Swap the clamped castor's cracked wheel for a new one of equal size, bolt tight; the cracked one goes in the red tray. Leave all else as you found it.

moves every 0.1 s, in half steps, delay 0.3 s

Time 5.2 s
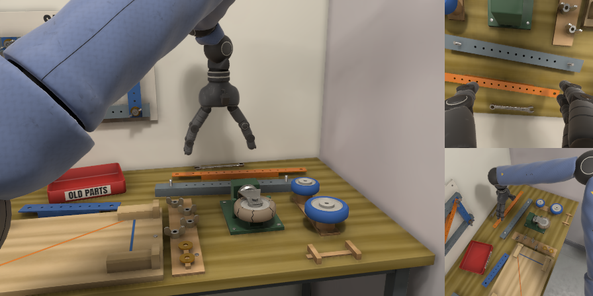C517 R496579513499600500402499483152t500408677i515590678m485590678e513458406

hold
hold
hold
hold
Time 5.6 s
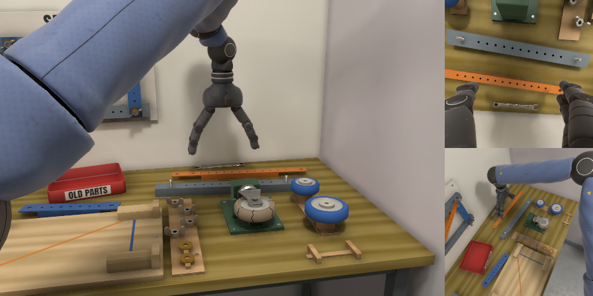C517 R498579516500600500401500483152t500408677i515590678m485590678e512459408

hold
R497494497
R495492496
hold
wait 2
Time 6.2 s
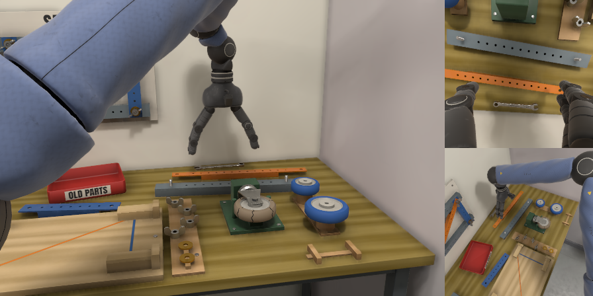C517 R498579516500600500401500483152t500408677i515590678m485590678e512459408

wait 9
R498502506501500502500t500506500i500494500m500494500
R497506516503500503500t500512500i500488500m500488500
R497510522505500506500t500511500i500489500m500489500
R496508526506500506500t500510499i500490499m500490499
R496510526506500506500t500507499i500489499m500489499
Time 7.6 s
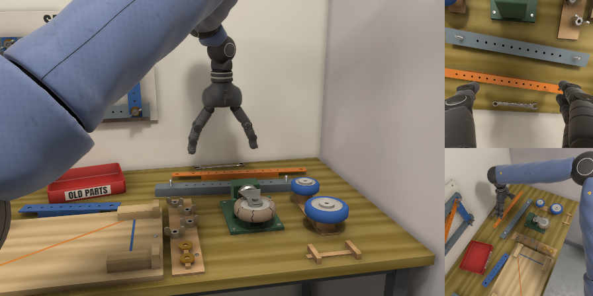C517 R497580517499600501401499483152t500412677i515586679m485586679e512459408

R496512526506500506500t500506500i500489500m500489500
R496512526506500506500t500506500i500495500m500495500
R496510526506500506500t500507500i500496500m500496500
R496510526506500506500t500499500i500497500m500497500
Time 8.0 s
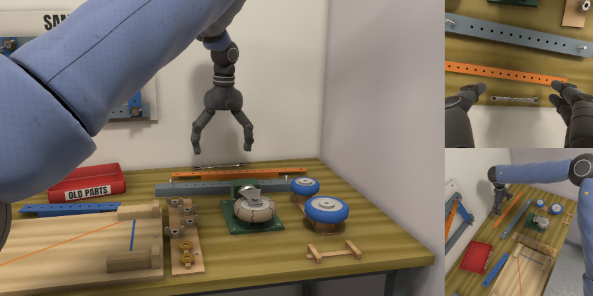C517 R497583523494600504402495483124t500425676i515571678m485571678e513463410

R496512526506500506500t500509502i500487501m500487501
R496512526505500506500t500503500i500499500m500499500
R496514526505500506500t500510500i500494500m500494500
R494516525t500499499i500505500m500505500
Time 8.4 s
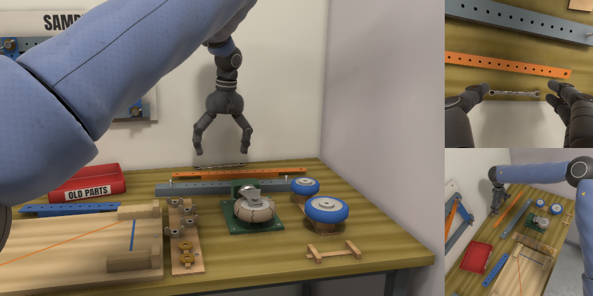C517 R496586530490599508402491483114t500429677i515566678m485566678e515467413

R495518522503500503500i500504500m500504500
R496516520
R495514515504500501500
R496510511
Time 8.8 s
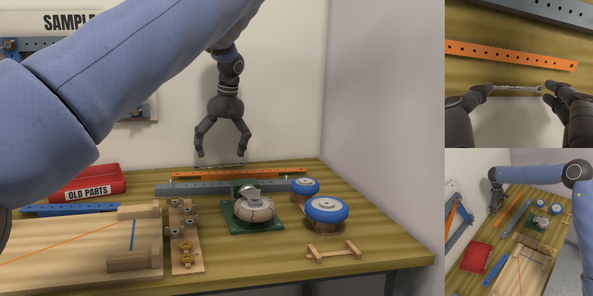C517 R495590536487599510402489483104t500436677i515562679m485562679e515471416

R497506510
R498504508
R497504503
hold
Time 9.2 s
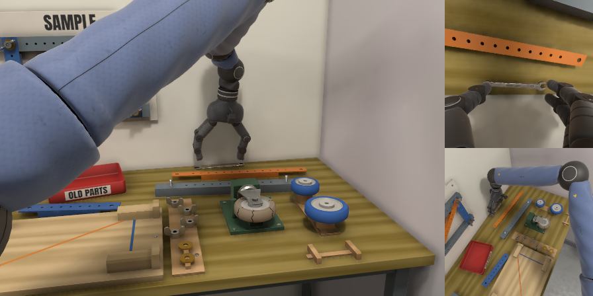C517 R495594539486598511402488482109t500433677i515565678m485565678e514474419

hold
hold
R499496498
hold
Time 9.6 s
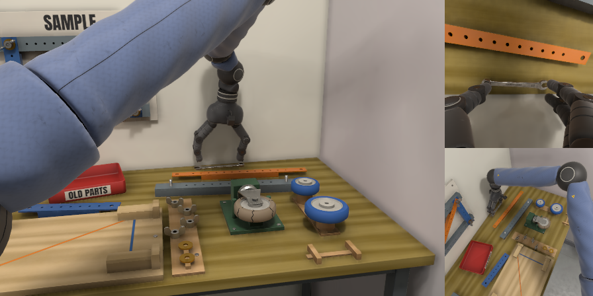C517 R494595540486598512402488482109t500433677i515565678m485565678e513475421

hold
R499502502
R503508505
R503512505
R501510502500502500500
R500508500
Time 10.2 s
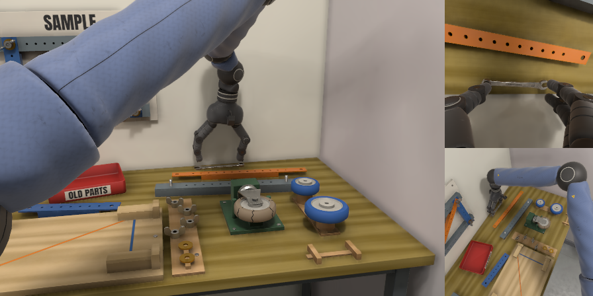C517 R494595541486598512402488482109t500433677i515565678m485565678e513476421

R499506498500500500500
hold
hold
R499504498t500499500
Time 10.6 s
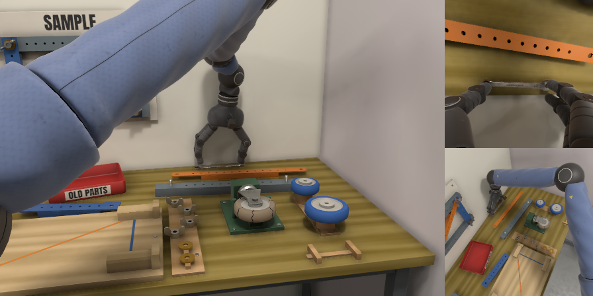C517 R495598542486598512402488483109t500433677i515565678m485565678e512477422

hold
hold
hold
R504504495
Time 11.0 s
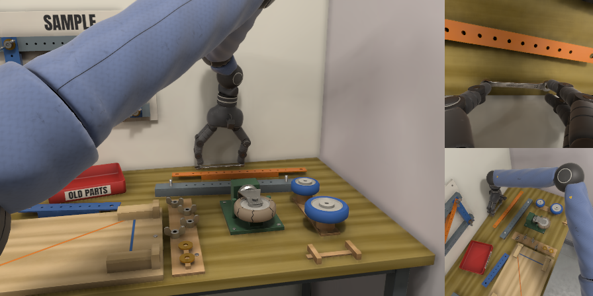C517 R495598542487598512402490483109t500433677i515565678m485565678e512477423

R509502492
R514502488
R517502484
R520502483
R522502482499498504500
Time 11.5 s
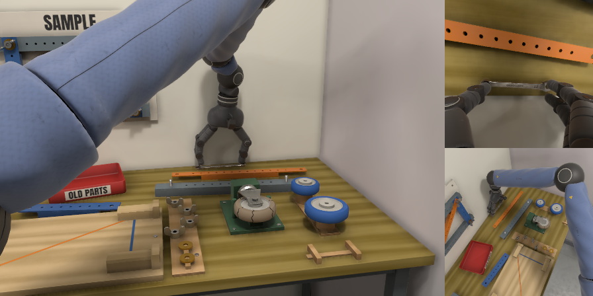C517 R496598542488598512402490483110t500433676i515565678m485565678e512477422

R520502481
R517502484
R510502488
Rt500501501
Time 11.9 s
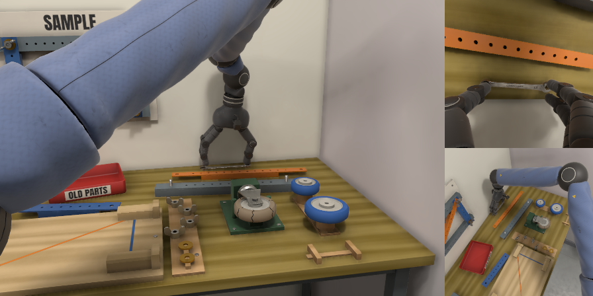C517 R500598539487598512402489482110t500433676i515565678m485565678e515477420

hold
hold
R510502495t500501500
R521502492499498504500
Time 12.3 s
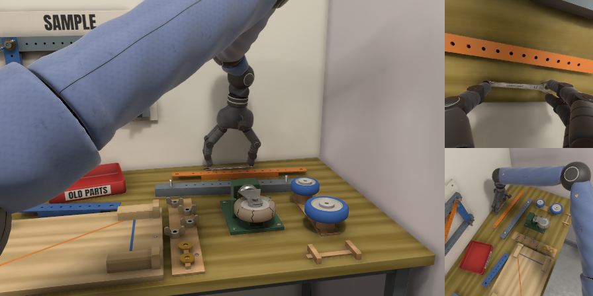C517 R502598538487598512402489482110t500432677i515565678m485565678e517477418

R533502487499496504500
R542502486499496502500
R554502487499496502500
R564500490497494503500t500499500
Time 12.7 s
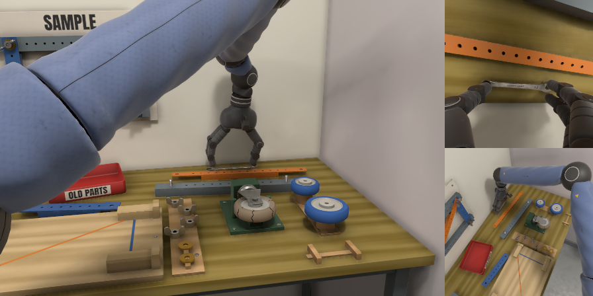C517 R506598537487598512402489481109t500434677i515565678m485565678e518477418

R569500492497494503500
R570502496499496502500
R573502499499496502500t500499500
R573502501499496502500
